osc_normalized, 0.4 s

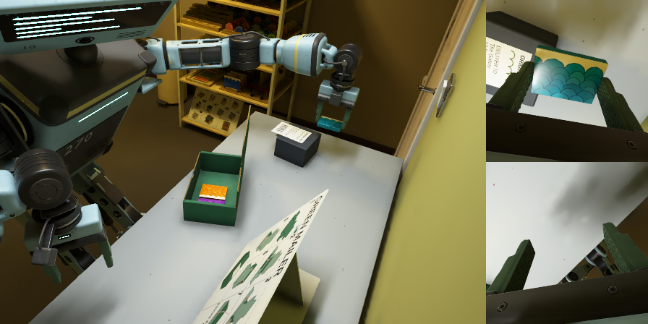R 388 -322 139, 9 0 -100, -68 -73 -6, 80. L 669 443 138, -1 0 -100, 100 1 -1, 73. Base. Camera 780 -566 705, -29 73 -62, 91 42 7

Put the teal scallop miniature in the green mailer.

[0.000, 0.000, 0.000, 0.000, 0.000, 0.000, -0.45, 0.000, 0.000, -0.002, 0.000, 0.000, 0.000, -0.21, -0.378, -0.250, 0.335]
